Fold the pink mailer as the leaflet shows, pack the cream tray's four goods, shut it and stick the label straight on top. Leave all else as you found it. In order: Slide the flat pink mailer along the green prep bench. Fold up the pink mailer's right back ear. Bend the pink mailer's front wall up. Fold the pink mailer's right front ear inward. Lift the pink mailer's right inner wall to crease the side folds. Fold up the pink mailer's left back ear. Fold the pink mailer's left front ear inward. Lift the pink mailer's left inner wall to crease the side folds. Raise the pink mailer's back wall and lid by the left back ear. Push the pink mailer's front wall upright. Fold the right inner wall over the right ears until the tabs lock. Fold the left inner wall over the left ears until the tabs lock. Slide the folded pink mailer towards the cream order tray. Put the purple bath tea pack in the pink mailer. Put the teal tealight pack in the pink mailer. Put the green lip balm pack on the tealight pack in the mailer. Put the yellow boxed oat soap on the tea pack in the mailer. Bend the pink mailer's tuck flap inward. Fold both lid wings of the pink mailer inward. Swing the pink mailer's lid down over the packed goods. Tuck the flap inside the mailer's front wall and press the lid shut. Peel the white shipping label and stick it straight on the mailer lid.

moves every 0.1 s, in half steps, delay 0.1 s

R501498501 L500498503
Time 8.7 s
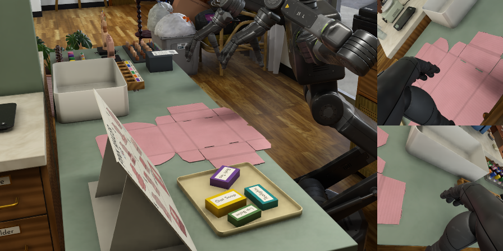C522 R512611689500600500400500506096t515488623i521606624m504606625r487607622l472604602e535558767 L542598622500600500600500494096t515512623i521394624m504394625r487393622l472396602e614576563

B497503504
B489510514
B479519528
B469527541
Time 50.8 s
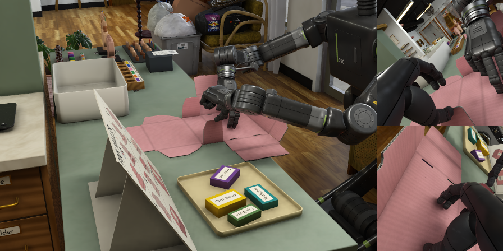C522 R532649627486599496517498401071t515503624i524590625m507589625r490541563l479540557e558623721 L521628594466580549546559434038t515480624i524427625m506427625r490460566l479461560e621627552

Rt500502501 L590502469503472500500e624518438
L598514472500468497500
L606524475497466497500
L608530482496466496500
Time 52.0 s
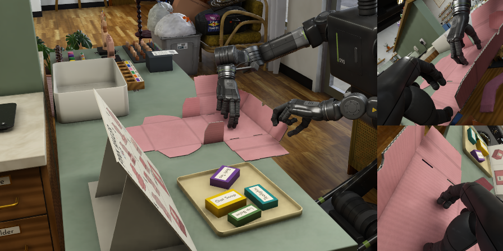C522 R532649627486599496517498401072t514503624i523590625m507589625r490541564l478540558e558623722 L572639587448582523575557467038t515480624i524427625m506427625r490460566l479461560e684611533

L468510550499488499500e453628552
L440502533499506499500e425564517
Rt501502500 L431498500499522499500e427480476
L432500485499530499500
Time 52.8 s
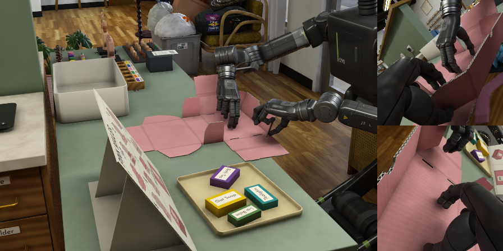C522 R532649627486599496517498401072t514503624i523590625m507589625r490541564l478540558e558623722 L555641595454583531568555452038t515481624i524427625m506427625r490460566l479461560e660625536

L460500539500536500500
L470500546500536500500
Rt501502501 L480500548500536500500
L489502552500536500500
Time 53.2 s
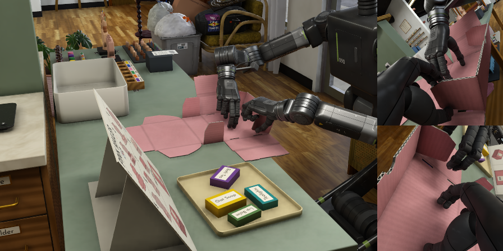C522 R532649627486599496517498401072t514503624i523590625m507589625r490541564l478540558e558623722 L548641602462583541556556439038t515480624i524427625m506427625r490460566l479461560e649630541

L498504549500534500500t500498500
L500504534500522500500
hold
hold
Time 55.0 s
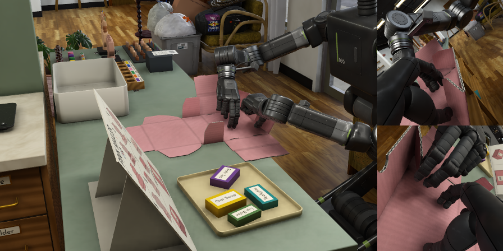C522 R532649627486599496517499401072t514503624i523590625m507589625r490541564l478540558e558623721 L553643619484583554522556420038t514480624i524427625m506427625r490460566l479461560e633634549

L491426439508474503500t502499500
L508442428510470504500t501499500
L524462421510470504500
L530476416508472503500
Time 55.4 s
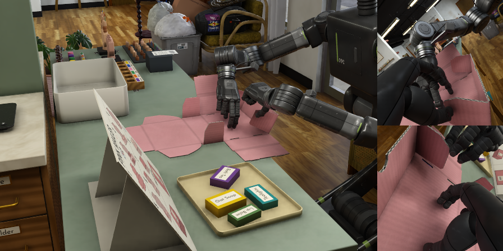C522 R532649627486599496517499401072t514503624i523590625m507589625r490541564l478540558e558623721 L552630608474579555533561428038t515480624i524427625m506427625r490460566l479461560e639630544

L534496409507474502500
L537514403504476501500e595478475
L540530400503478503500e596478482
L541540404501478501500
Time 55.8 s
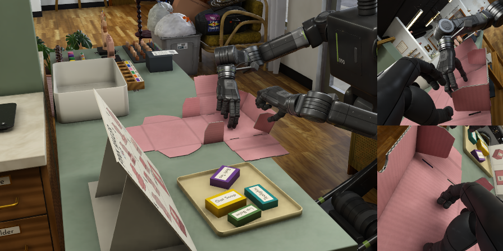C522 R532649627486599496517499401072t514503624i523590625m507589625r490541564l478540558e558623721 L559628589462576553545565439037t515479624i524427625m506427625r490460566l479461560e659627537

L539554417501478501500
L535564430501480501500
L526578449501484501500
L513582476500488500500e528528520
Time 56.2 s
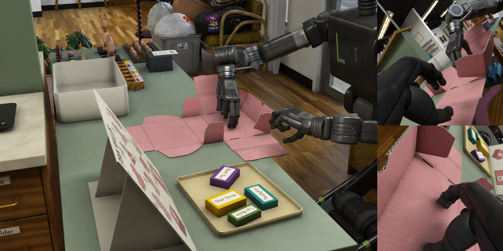C522 R532649627486599496517499401072t514503624i523590625m507589625r490541564l478540558e558623721 L567639570452574547552567447037t515479624i524427625m506427625r490460566l479461560e676625537

L486558517e497526514
L463520548
L464470546
L477434528500500497500
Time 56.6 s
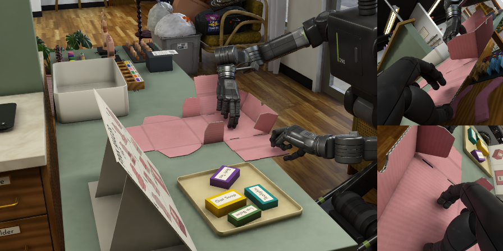C522 R532649627486599496517499401072t514503624i523590625m507589625r490541564l478540558e558623722 L566650572450574545555567450037t515479624i524427625m506427625r490460566l479461560e677631540

L477412528493504490500
L467404541485508484500
L457410559482508481500e414462480
L452420574480508480500e393480496
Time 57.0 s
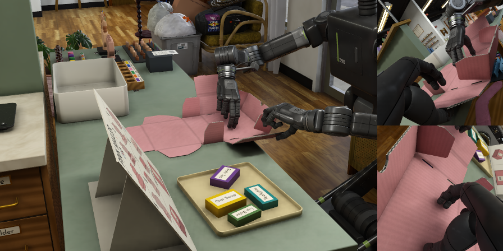C522 R532649627486599496517499401072t514503624i523590625m507589625r490541564l478540558e558623722 L561634578456579542557561445038t515480624i524427625m506427625r490460566l479461560e669622535

L451442593480510480500e377488508
L450464601478510480500
L455490603479510481500t500497500
L458506597480508483500
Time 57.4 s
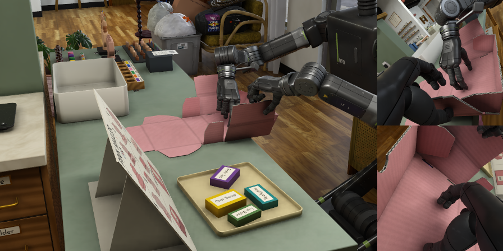C522 R532649627486599496517499401072t514503624i523590625m507589625r490541564l478540558e558623721 L552623596471590532560543433039t515481624i524427625m506427625r490460566l479461560e644618536

L472510566487506490500
hold
L497500503500500500500
hold
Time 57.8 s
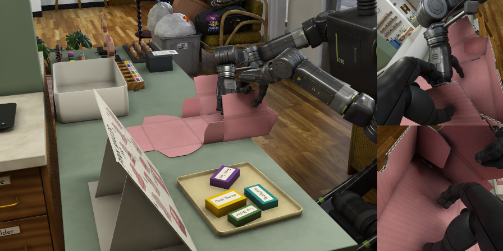C522 R532649627486599496517499401072t514503624i523590625m507589625r490541564l478540558e558623721 L546624609480595524560531427038t515480625i524427625m506427625r490460566l479461560e629617542

hold
L499482467499502499500
L500464434496506496500
L491456416494510494500
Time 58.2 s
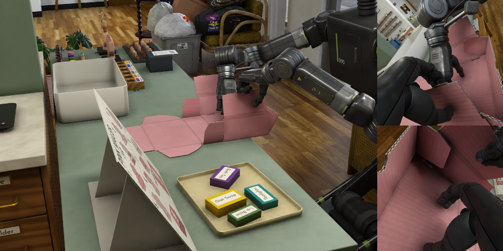C522 R532649627486599496517499401072t514503624i523590625m507589625r490541564l478540558e558623721 L547623607480595524560531426037t515480625i524427625m506427625r490460566l479461560e629617541

L474462425492514494500
L440482447489514497500
L410504476487514498500
L394524494487514498500t500501500
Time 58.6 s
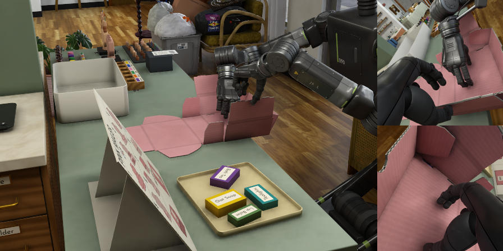C522 R532649627486599496517499401072t514503624i523590625m507589625r490541564l478540558e558623721 L541615591485597520555525420037t515479625i524427625m506427625r490460566l479461560e624610542

L394532500486516500500
L421538502484516501500
L449540502484514501500
L472544500486514500500
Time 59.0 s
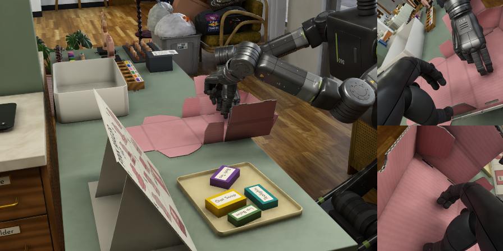C522 R532649627486599496517499401072t515503624i524590625m507589625r490541564l478540558e558623721 L522621590488598513545517412038t515480625i524427625m506427625r490460566l479461560e607606554

L482542501487514501500
L490528501
L496510501496502501500
L499502499
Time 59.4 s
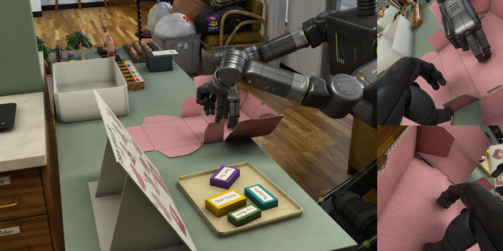C522 R532649627486599496517499401072t515503624i524590625m507589625r490541564l478540558e558623721 L517629589488599506537510408038t515480625i524427625m506427625r490460566l479461560e602605560

hold
L500500500
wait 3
L501498501
Le500492497
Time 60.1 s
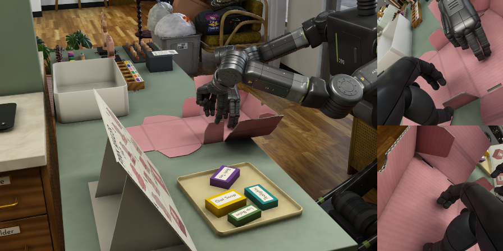C522 R532649627486599496517499401072t514503624i523590625m507589625r490541564l478540558e558623721 L518630589488599505537509408038t515480625i524427625m506427625r490460566l479461560e602605559

hold
hold
L499522496t500497500i500502500m500502500
L499540493t500494500i500505500m500504500
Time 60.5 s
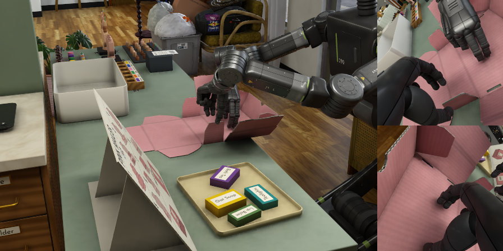C522 R532649627486599496517499401072t514503624i523590625m507589625r490541564l478540558e558623721 L518630589488599505537509408038t515480625i524427625m506427625r490460566l479461560e602605559

L497542497m500504500
L497528503t500495500i500505500m500504500
L497516506t500495500i500505500m500504500
Lt500495500i500505500m500504500
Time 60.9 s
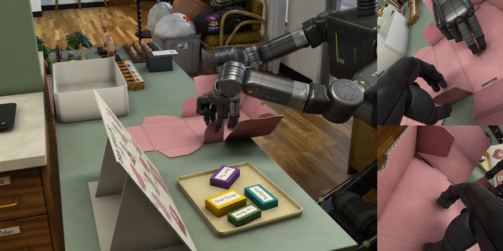C522 R532649627486599496517499401072t514503624i523590625m507589625r490541564l478540558e558623721 L517638589488599505537509408024t515472625i524434625m506433625r490460566l479461560e603609560

L499500501t500495500i500505500m500504500
L499500501t500496500i500505500m500504500
Lt500495500i500505500m500504500
L500500503t500495500i500505500m500504500
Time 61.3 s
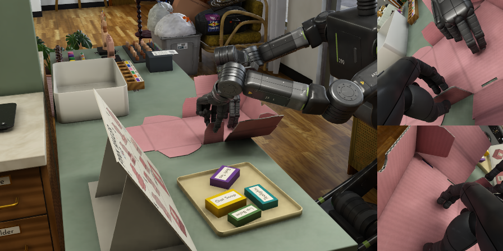C522 R532649627486599496517499401072t514503624i523590625m507589625r490541564l478540558e558623721 L517638589488599505537509408013t515467625i524440625m506438625r490460566l479461560e603609560

Lt500495500i500505500m500504500
Lt500495500i500505500m500504500
L499500501t500495500i500505500m500505500
L500500503t500495500i500505500m500505500
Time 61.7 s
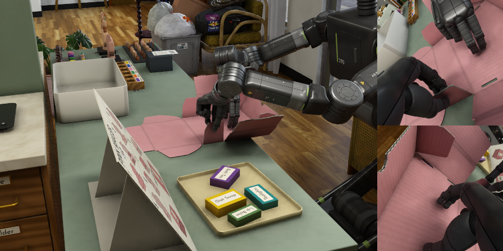C522 R532649627486599496517499401072t514503624i523590625m507589625r490541564l478540558e558623721 L517638589488599505537509408003t515462625i524445626m506442625r490460566l479461560e603609560

L507496504497500506500t500500499i500501499m500505500
L517492506496500513500t500500499m500505500
L530488510494500520500t501490497i499505498m500502499r500500499l500500499e546516458
L538488513491500525500t502479492i498509497m499505496r500500497l500500497
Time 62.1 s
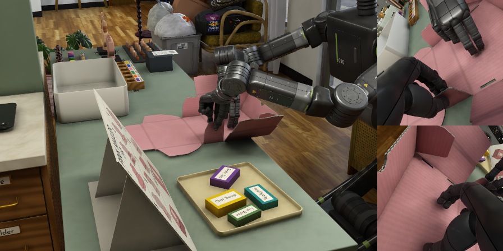C522 R532649627486599496517499401072t515503624i524590625m507589625r490541564l478540558e558623721 L520637590480598502537510407000t514462625i524447625m507446626r490460566l479461560e608612555

L546492516490500530500t504470487i496514495m499510493
L551498518490500532500t505470486i496516493m499512492r500500497l501500497
L555506519490502535500t506472487m499512493r500500497l501499498
L556514521490502535500l501499498
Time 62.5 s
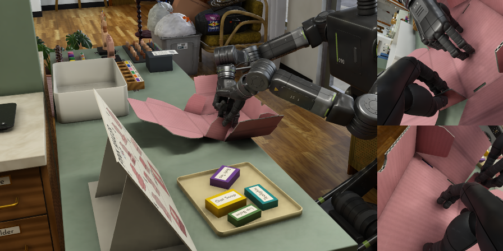C522 R532649627486599496517499401072t515503624i524590625m507589625r490541564l478540558e558622721 L528636593457590495534511407000t514460624i528449625m507447624r490460562l479460556e623617545

L555524522490502532500m498510495r500500497l500500498
L551532521488502531500t507471486i491515493r500500497l500500498
L542536518490500530500
L532536513491500525500t509471486r500499497l500499498
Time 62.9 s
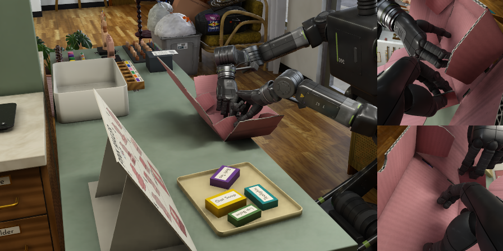C522 R532649627486599496517499401072t515503624i524590625m507589625r490541564l478540558e558622721 L537639596438578488532511406000t512459624i528449625m506447624r491460559l479460554e634622541

L523536509494502517500t510471486i491516492l500499498
L514534506496502507500
L507524504t511471486i492517491r499499499l500499499
L501514501499500499500
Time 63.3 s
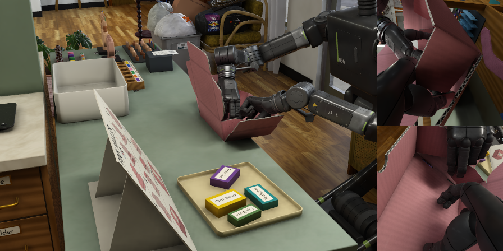C522 R532649627486599496517499401072t514503624i523590625m507589625r490541564l478540558e558623721 L541644597429569486530511405000t511459624i524448626m506446624r490459557l479459552e644626540

Lt513471486r499498499
L497508500
hold
R497514506503502500500 L499510501
R494484506503504500500 L499512501
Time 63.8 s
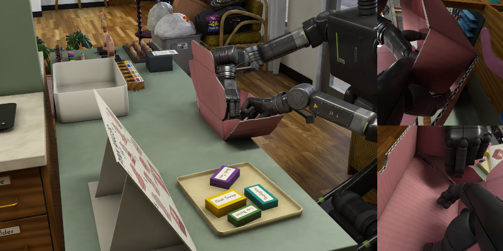C522 R532649627486599496517499401072t514503624i523590625m507589625r490541564l478540558e558623721 L541644597428568486530511405000t512459624i525448625m506446624r490457556l478458551e644626540

R496446504503504500500 L497512500t513471486i494519491
R504408501t500499500i500500501r500500502l500500501 L492510497
R510398502497504497500t500499500i500501500 L482510493
R508408503492510494500 L473510490
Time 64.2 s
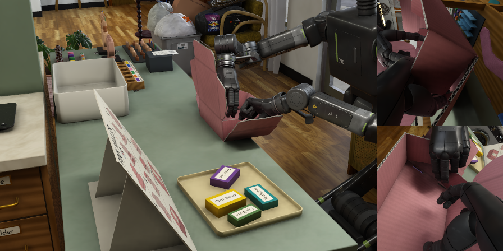C522 R532634628487599497514499401071t515504625i523590626m507589625r490541566l478540559e555615720 L539645597429569486530511405000t512459624i523448626m506446624r490457556l478458551e643626540

R506426506489514491500l500499501 L462512487t514471486m500510496
R506446506489516491500 L458510485
R524468513490516490500 L456510484
R553488529487516490500l501500500 L456510484
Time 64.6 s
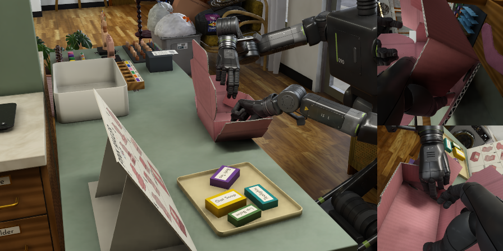C522 R534622628492599491502491400071t515504625i523590625m507589625r490541566l478539560e554613722 L531645594429569486529512405000t513459624i523449626m507446624r490457556l478458551e638626542

R576504544487516490500 L458510485
R584512549487516490500 L459508487
R572528536485516493500r500499500 L466510488t515471486
R549550513479516498500 L476510490500500497500
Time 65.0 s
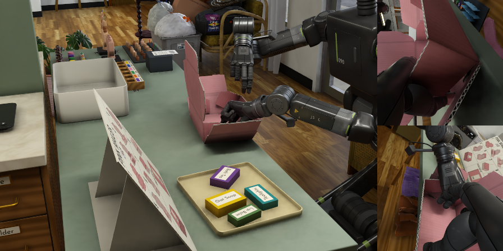C522 R548623636497598483491483402071t515504625i523590625m507589625r490541566l479539560e558619732 L524645592429569486529512405000t513459624i523449626m507446624r490457556l478458551e634626544

R528572489475516502500 L486510491
R519590476473516504500
R516592473472518505500 L497510497
R512576475470518507500 L499510499499498499500
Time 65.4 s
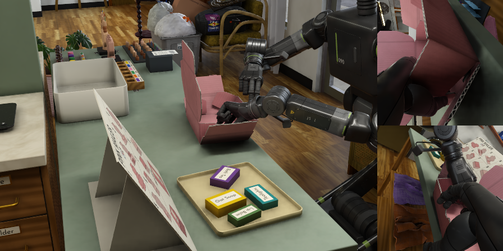C522 R554639633492594466480465408071t515504625i523590625m507589625r491540566l479539560e568634741 L522645591429569487529512405000t513459624i523449626m507446624r490457556l478458551e631626545

R497540477477512505500 L500510497t515471486i495520490m498511495
R473500481489506503500 L501510499
R461480485 L501510499500500500500
R463480488r499501500
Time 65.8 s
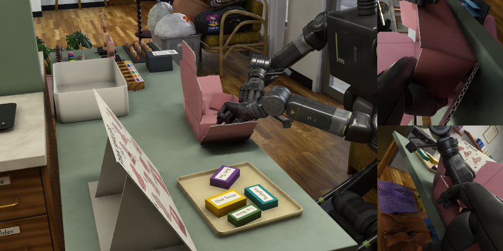C522 R550644628486588454474453416071t515504625i523590625m507589625r490540566l479539560e576643741 L522646591428568486529512405000t513459624i524449626m505446624r490457556l478458551e632626545

R475486491 L503508500
R477490494e483484491
R482492495m499502500 L504508501497498503500
L504510501494498511500
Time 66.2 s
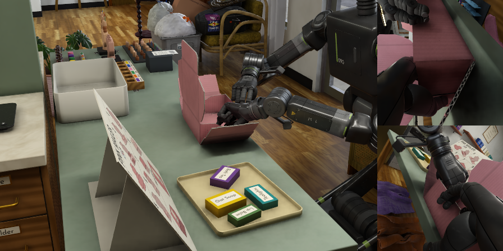C522 R545642626487588455475453416070t515504625i523590625m507588625r490540566l479539560e573640740 L522646591427567486529512405000t514459624i524449626m505446624r490457556l478458551e633627544

Rm499503500 L504514504491496520500t515470486i494521489m500509496
Rm499504501 L504514504491496523500
L506518503491496523500
L506526503490498521500t504471486i496514493m500512493
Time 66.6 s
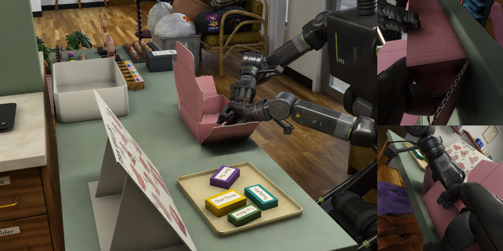C522 R545642626486588455475453416071t515504625i523590625m507589626r490540566l479539560e572640739 L522644592419555481530512405000t515460625i524449626m505446625r490457556l478458551e636630545

L506530503490498518500
hold
Rm499503499
L503536500493500510500
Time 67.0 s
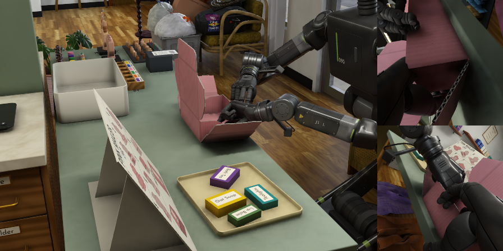C522 R546642626486588454475452416071t515504625i523590625m507589626r490540566l479539560e573640739 L523644592417551480530512405000t513459624i524448626m505446625r490457556l478458551e637631545

Rm498504499
hold
R501496501t500501499i500497500m499499500 Lt505474488i496514494m500511494
R513478513t500507499i500491500m500492500 Lt505477490i497512495m501509495
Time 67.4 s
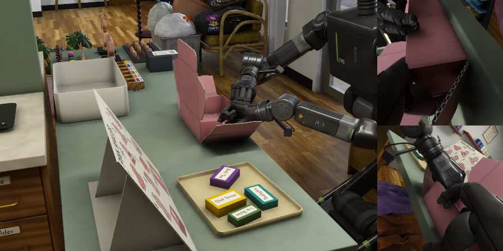C522 R546642626487588454475452416071t515504625i523590625m506589625r490540566l479539560e573640739 L523644592417552480530512405000t513459624i524448626m505446625r490457556l478458551e637631545

R522456529t500511500i500487500m500488500 Lt504480492i497511496m501508496
R512442538503494500500t500513500i500488500m500488500 Lt504482493i496510496m500507496
R488436539504488499500t500512500i500488500m500488500 Lt503484494i496509497m499506497
R461432540504484499500t500510500i500495500m500496500
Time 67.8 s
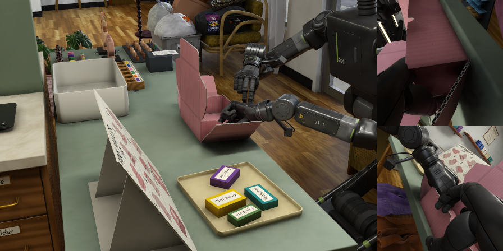C522 R548633632487588455477453415046t515516624i523576625m506577625r490540566l479539560e571637743 L523644592416551480530512405000t513459624i524447626m506445625r490457556l478458551e637631545

R446432542504484499500t500502500i500496500m500496500 L500536497t503485495i498509497m500506497
R440444544504484499500t500502500i500498500m500497500 Lt503486495
R436454549504482499500i500499500m500499500 Li498508497m500505497
R436468557504482499500t501506499i500497499m500498499r500500498l500500499 Lt503486495
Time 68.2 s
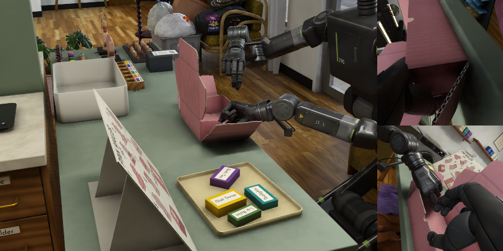C522 R538621641493590457487456411034t515522624i523570625m506571625r490540566l479539560e566625748 L523644593416551480530512405000t513460625i524448626m506445625r490457556l478458551e637631545

R437478564504484499500t501500500i501500500m500500501r501500500l500499500
R435486574506484500500t500503500i500498500m500498500r500500499l500500499
R431486581504484501500t500499501i500501501m500499501r500500501l500500501
R432488582503484500500t500503500i500499500m500499500l500501500
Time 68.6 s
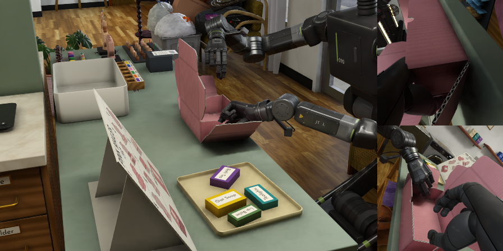C522 R524617656498591459498459409030t515524624i524569625m506570625r490540565l479539559e564620751 L523644593417551480530512405000t513460625i524448626m506445625r490457556l478458551e637631545

R435492580504484499500t500499500i500501500
R442494573506484500500
R450496566504484501500
R457508559497486500500
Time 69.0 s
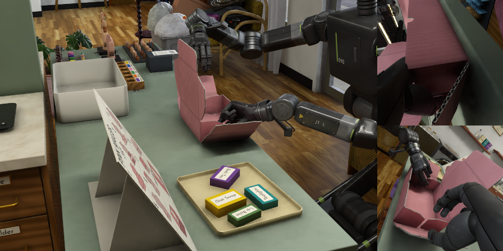C522 R511615672503592461508461408031t515524624i524570625m506570625r490540566l478539559e562615750 L523644593417551480530512405000t513460625i524448626m506445625r490457556l478458551e637631545

R461520552489488497500
R471534542483490497500
R480544531480492497500
R488550517482494495500
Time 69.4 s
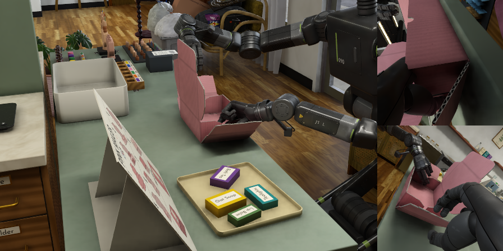C522 R504621683509587452516451414031t515524624i524570625m506570625r490540566l478539559e561615748 L523644593417551480530512405000t513460625i524448626m506446625r490457556l478458551e637631545

R494554503483496497500
R497562494483498497500
R499566493483498497500
R499544493
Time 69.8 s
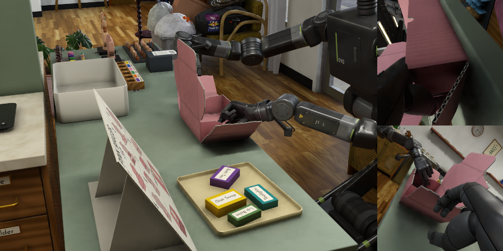C522 R503633683512580441516440422031t515524624i524570625m506570625r490540566l478539559e563622745 L523644593417551480530512405000t513460625i524448626m506446625r490457556l478458551e637631545

R500516497496500499500
Lt503487495i498507497
R501498499
hold
hold
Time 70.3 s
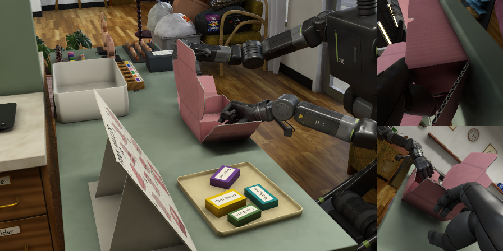C522 R503636682513578439516438423031t515524624i524570625m506570625r490540566l478539559e563623744 L523644593417551480530512405000t513460624i524448626m506446625r490457556l478458551e637631545

hold
R500498497
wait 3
R502478470490498498500e493496487 L501536496493498510500t504478491i497511495m499509496r500500501
R505458439479494495500e489500472 L501534496493498507500t506466483i495517492m499514492
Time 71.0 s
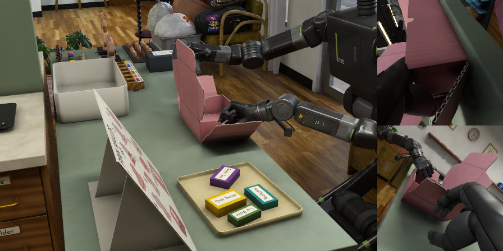C522 R503635682513579439516438423031t515524624i524570625m506570625r490540566l478539559e563623744 L523644593417551480530512405000t513460624i524448626m506446625r490457556l478458551e637631545

R514450420477496494500e493510467 Lt507462480i494519491m499516491
R521456418483498497500 Lr500500499
R525472417489498500500
R524494415493496498500m500501500 Lr500499499
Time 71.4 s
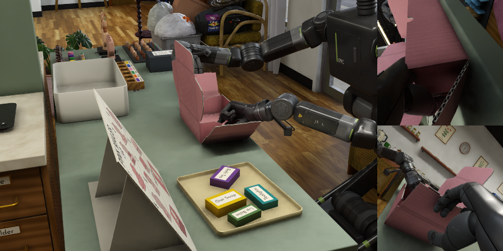C522 R506626665517569429516427433031t515524624i524570625m506569625r490540566l478539559e562626736 L523644592417553480531512405000t512459624i525448626m505446625r490458556l478458551e637631545

R519508431492498497500
R515512449492500497500
R512516466
R509518472
